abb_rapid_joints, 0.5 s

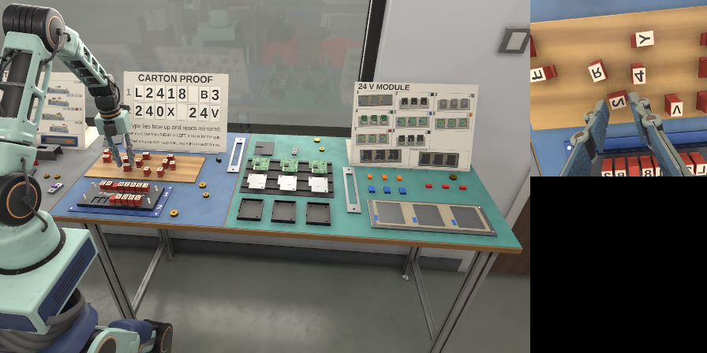R joints 4 40 12 98 -11 43 3, 549 38 46, 1 0 -100, 17 -99 1, 31. Torso joints 337. Base. Camera -456 -591 746, 80 10 -59, 11 -99 -2
MoveAbsJ [4.3,40.0,11.6,97.8,-11.5,42.8,3.1], vmax, fine, tool0;
g_MoveTo 31.3;
Set_torso [337.0];
Set_base [0.0,0.0,0.0];

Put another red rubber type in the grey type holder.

MoveAbsJ [4.0,41.2,11.2,97.8,-11.6,41.7,3.7], vmax, fine, tool0;
g_MoveTo 13.3;
Set_base [0.0,-0.1,0.0];
